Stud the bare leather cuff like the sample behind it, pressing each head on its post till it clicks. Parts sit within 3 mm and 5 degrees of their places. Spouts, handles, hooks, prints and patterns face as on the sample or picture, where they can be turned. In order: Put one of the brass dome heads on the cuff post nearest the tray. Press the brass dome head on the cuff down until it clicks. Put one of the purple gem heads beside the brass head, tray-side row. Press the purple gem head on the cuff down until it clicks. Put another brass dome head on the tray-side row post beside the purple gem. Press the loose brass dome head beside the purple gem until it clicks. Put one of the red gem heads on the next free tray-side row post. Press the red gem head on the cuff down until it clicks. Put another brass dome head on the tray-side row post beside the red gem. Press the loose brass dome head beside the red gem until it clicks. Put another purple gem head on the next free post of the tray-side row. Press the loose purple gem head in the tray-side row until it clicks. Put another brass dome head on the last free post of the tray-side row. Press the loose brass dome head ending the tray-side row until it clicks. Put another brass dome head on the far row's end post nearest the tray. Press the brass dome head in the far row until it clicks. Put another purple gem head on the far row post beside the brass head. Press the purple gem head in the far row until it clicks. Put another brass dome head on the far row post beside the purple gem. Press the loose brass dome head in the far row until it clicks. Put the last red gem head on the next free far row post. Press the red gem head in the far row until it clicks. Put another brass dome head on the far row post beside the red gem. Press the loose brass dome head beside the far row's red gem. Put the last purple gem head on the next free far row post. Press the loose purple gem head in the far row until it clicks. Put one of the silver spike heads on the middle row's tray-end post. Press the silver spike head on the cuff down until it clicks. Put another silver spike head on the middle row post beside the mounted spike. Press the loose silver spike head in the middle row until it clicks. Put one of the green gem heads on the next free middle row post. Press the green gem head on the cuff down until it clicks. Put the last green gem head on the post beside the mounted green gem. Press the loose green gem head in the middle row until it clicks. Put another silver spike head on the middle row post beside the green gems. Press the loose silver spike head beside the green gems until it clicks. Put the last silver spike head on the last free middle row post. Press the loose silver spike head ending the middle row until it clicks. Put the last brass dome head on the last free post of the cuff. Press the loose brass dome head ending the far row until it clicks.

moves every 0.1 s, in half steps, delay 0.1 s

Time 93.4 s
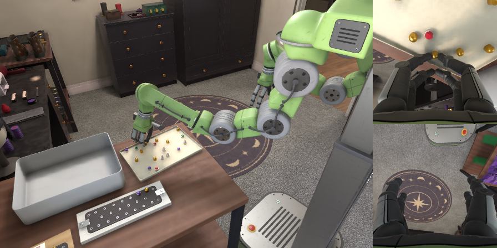C536 R591661519500600500424500435126t518426647i518574647m482574647r482426647e648626475 L443670456476597510461500408009t518512646i518487646m482493644r482507644e528632426

L502478496
L502462484500494500500
L505454467500486500500
L508466435500478500500
L509484407500472500500
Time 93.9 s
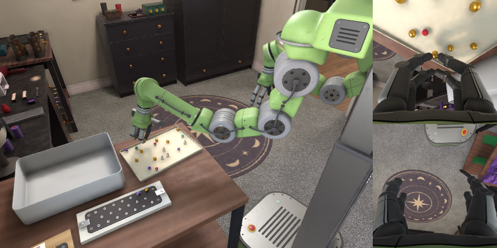C536 R591661519500600500424500435126t518426647i518574647m482574647r482426647e648626475 L444662451475596509468500405009t518512646i518487646m482493644r482507644e528629425

L510492395500470500500
L511494390500470500500
L511496390500470500500
L510496393498470498500
L510494393498470498500
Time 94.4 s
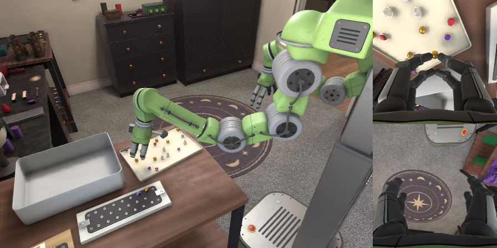C536 R591661519500600500424500435126t518426647i518574647m482574647r482426647e648626475 L447660422473596502495501400009t518512646i518487646m482493644r482507644e533632415

L511494390498470500500
L512492392500470500500
L508490395500468500500
L486492401498470500500
L465498413498470500500
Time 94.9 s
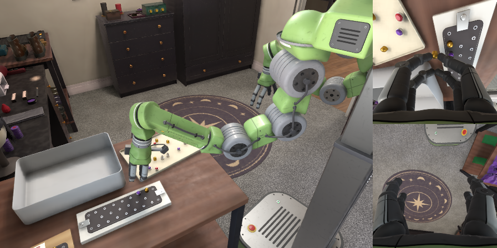C536 R591661519500600500424500435126t518426647i518574647m482574647r482426647e648626475 L449659392474597495524501403009t518512646i518487646m482493644r482507644e534632406

L460504438498468500500
L464510463498470500500
L480506484498482500500
hold
hold
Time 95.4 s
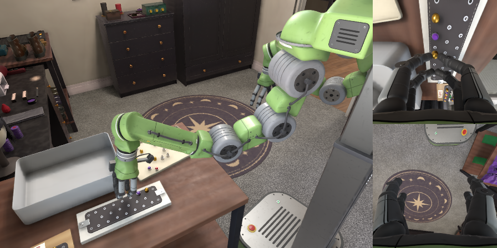C536 R591661519500600500424500435126t518426647i518574647m482574647r482426647e648626475 L440660380477597488545500411009t518512646i518487646m482493644r482507644e525629401

L502496502500500502500
hold
hold
hold
L504498500
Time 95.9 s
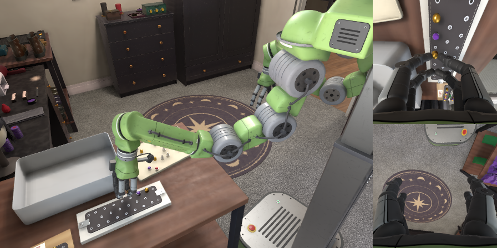C536 R591661519500600500424500435126t518426647i518574647m482574647r482426647e648626475 L440660380477597488545500411009t518512646i518487646m482493644r482507644e525629401

L504500500
L504512500
L504526500
L504526500
L502516500
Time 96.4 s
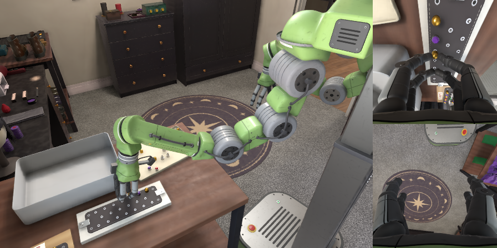C536 R591661519500600500424500435126t518426647i518574647m482574647r482426647e648626475 L441664380477597488545500411009t518512646i518487646m482493644r482507644e526631401

L502508500
hold
hold
hold
hold
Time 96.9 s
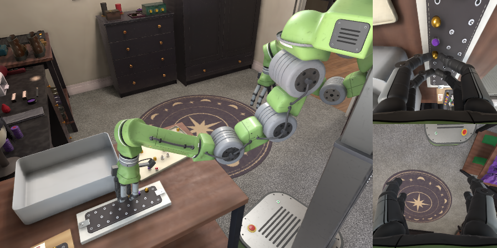C536 R591661519500600500424500435126t518426647i518574647m482574647r482426647e648626475 L441666380476596488545500411009t518512646i518487646m482493644r482507644e526632401

Lt500497499i500504499m500501500r500499500
L504496500t500499500i500501500m500501500r500499500
Lt500501500i500499500m500499500r500501500
L502496500t500502500i500498500m500498500r500502500
L502488500t500503500i500498500m500497500r500503500
L502482502i500497500m500497500r500503500
L504486502t500502500i500499500m500495501r500504501
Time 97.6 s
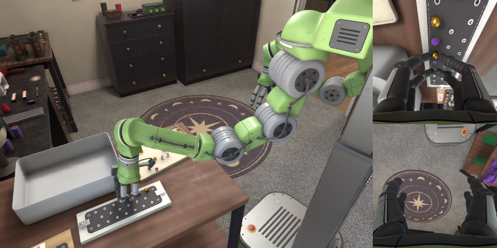C536 R591661519500600500424500435126t518426647i518574647m482574647r482426647e648626475 L441665380477597488545500411013t518514647i518486647m482492644r482509644e526631401

Li500499500m500494502r500505502
Lr500505502
Lm500496501r500504501
Lt500497500i500503500m500501501r500499501
Lt500495500i500505500m500504501r500496501
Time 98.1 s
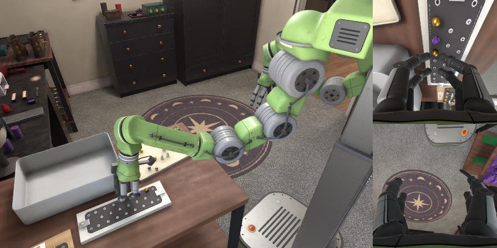C536 R591661519500600500424500435126t518426647i518574647m482574647r482426647e648626475 L441663380476596488545500411017t518516647i518484647m482485646r482515646e526631401

Lt500495500i500505500r500495500
Lt500495500i500505500m500505500r500494500
Lt500495500i500505500m500506500r500494500
Lt500495500i500505500m500506500r500494500
L502500500t500495500i500506500m500506500r500495500
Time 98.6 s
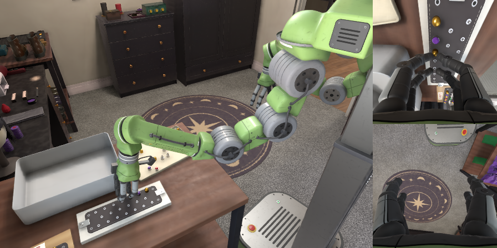C536 R591661519500600500424500435126t518426647i518574647m482574647r482426647e648626475 L441663380476596488545500411003t518509647i518490647m482490647r482509647e526631401

L502514500t500496498i500505497m500506497r500494497
L502530500t500494497i500509496m500510495r500490495
L504546500t500494497m500509495
L502558500
L502556500
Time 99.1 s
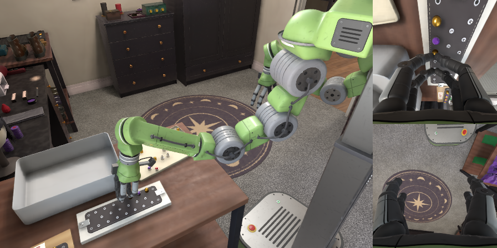C536 R592661519499600500424499435126t518426647i518574647m482574647r482426647e648626475 L441664380475596488545500411000t518506645i518491646m482494647r482506647e526632401

L502556502
hold
hold
L502518502t501496499i500508498m500506497r500493497
L502484504t500499500i500503500m500502499r500498499
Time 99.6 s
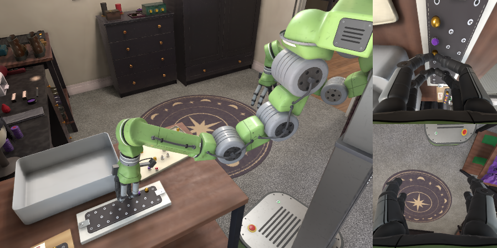C536 R592661519499600500424499435126t518426647i518574647m482574647r482426647e648626475 L441665380475596488545501411000t517506645i518491646m482494646r482506647e526632401

L511466509500498498500t500501500i500500499m500499500r500501500
L526458520498494500500t500502500i500497500m500498500r500502500
L550470541498494502500t500509500i500491500m500492500r500509500
L563486566500496502500t501514501i500486501m500486500r500514500
L546500584500496500500t501513501m500486500r500514500
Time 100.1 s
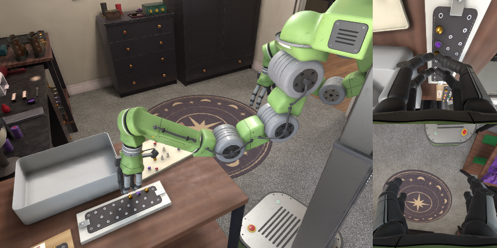C536 R591661519500600500424500435126t518426647i518574647m482574647r482426647e648626475 L444659383477597488548500412001t518507645i518490646m482492647r482508647e529631404

L521508596500494498500t501508501
L508510602t500504500i500497500
L506506602502496500500
L508504600502494500500
L510502600
